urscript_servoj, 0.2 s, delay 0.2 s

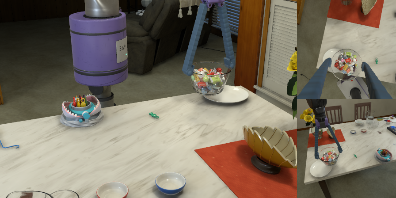R joints 22 38 105 -1 37 20, 662 -263 153, 0 -1 -100, -67 -74 1, 174. Torso joints 205. Camera 1015 -1721 645, -36 85 -39, 92 39 -1
servoj([0.3903, 0.6682, 1.8305, -0.0131, 0.6410, 0.3568])
rq_move(21)
set_torso([0.205])

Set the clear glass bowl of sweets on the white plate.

servoj([0.3200, 0.6784, 1.7969, 0.0021, 0.6615, 0.4135])
rq_move(33)
